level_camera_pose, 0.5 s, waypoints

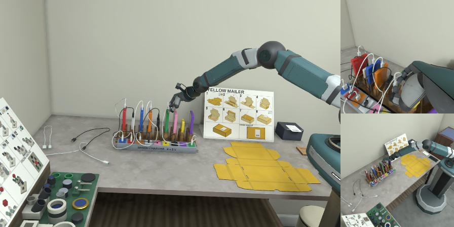R 44 510 1327, -47 87 -10, -15 3 99, 1, tips 19 35 107, 18 59 108, 7 45 63. Base. Camera 707, 4 37 93, 100 -10 0
R511627582453587490485503599001t500500500i500500500m500500500 B500500500

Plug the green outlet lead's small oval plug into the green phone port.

R507628593445583492496507600000t500511495i502490495
